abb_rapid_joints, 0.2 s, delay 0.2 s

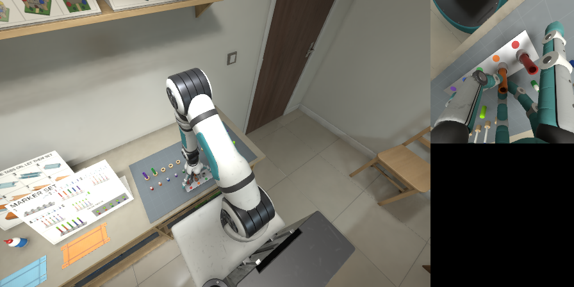R joints 0 47 125 0 8 0, 440 4 95, 0 0 -100, 100 1 0, 10, tips 0 -12 146, 99 -32 140, 8 11 146, -7 10 146, -90 -29 145. Torso joints 862. Base. Camera 5 146 1000, 50 -33 -80, -55 -84 0
MoveAbsJ [-0.5,46.8,125.1,-0.2,8.2,0.3], vmax, fine, tool0;
g_MoveTo 9.6;
Set_thumb [0.0,-12.1,145.5];
Set_index [99.3,-32.2,140.5];
Set_middle [8.2,11.1,145.7];
Set_ring [-7.1,10.4,146.3];
Set_little [-89.5,-28.6,145.0];
Set_torso [861.8];
Set_base [0.0,0.0,0.0];

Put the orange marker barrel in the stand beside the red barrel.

MoveAbsJ [-0.4,47.9,124.7,-0.1,7.4,0.3], vmax, fine, tool0;
g_MoveTo 0.0;
Set_thumb [0.0,5.4,133.9];
Set_index [99.7,-32.3,140.2];
Set_middle [-2.6,-3.0,134.8];
Set_ring [3.7,-4.6,135.4];
Set_little [-89.5,-28.4,145.1];
Set_base [-0.2,0.2,0.0];
